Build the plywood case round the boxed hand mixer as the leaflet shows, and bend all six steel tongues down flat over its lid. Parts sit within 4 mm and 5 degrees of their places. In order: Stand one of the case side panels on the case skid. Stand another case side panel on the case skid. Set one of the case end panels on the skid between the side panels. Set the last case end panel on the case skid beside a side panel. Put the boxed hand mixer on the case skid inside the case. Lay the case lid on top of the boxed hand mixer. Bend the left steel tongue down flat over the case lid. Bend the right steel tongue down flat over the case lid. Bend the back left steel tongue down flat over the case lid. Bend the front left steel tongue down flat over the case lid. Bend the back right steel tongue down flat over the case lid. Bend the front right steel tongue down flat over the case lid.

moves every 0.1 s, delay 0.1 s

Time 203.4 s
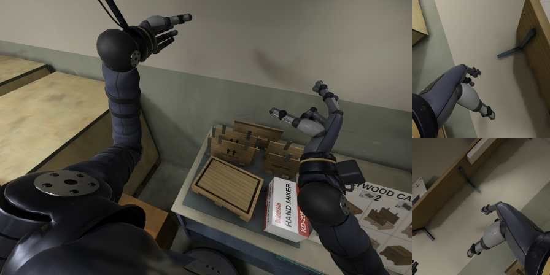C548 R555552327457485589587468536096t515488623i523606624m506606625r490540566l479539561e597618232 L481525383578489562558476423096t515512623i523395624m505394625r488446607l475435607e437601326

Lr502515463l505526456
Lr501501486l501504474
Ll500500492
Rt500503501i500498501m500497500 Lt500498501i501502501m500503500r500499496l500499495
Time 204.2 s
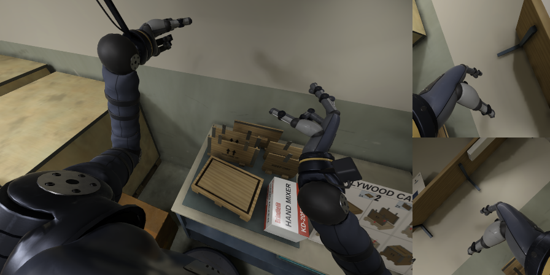C548 R554555329456491589586466539093t515493625i523600626m506603625r490540566l478539559e599617232 L482528383581491558556481419094t515508624i523399626m506397625r490460566l479461560e435605323

R493522514488496491500t500503500i501497500m500495500r500501500l501500500 L500526505507510511500t500497500i500502500m500501500r500499500l500501500
R492525516487495489500t500503500i500498500e519482507 L501529505508511512500t500489501i500505501m500507500r500500499l500500499
R492526517486495489500t500514500i500494500m500493500r500501499l500500499e518481510 L501529505509511512500t500504498i500500499m500502499r500500501l500500501
R493527517486496489500t500500499i500499499m500495500r500500501l500500501e514481512 L501529506509511512500t500501499i500502499m500504500
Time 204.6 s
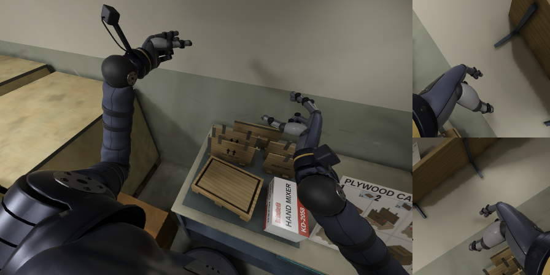C548 R551566336450515586577463551076t515504626i523594627m506596626r490541565l479540559e606610235 L482540385590500544544500410079t515497626i523404626m506403625r490460565l478461559e425611311

R492527517486496489500t500497499m501496500 L501529506508512513500t500502499m500504500
R492526517486496488500t500494499i500501499m501496500 L501529506508512513500t500497500i500504500m500505500
R491525517486495488500t500500499i500497500 L501529505508511512500i500505500m500505500
R492526518486495489500i500496500m500495500 L501529505509511512500t500497500i500505500m500505500
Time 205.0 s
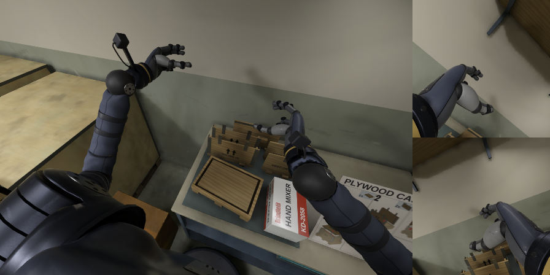C548 R547579343450540577567462564073t515503625i523592626m507589626r490541566l479539560e609603242 L483554387595513529526518405076t515498625i523407626m506408625r490459566l478461560e413610303

R492527518486496489500t500502500i500496500m500496500e504481521 L502529506509512513500t500497500i500504500m500505500
R491526518486496489500t500504500i500493500m500495500 L502529506508512513500i500505500m500505500
R491526518486495489500t500504500i500496500m500496500 L502529506508511512500t500497500i500505500m500504500
R491526518486495489500t500507500i500496500m500495500 L502529505508511512500t500497500i500505500m500505500
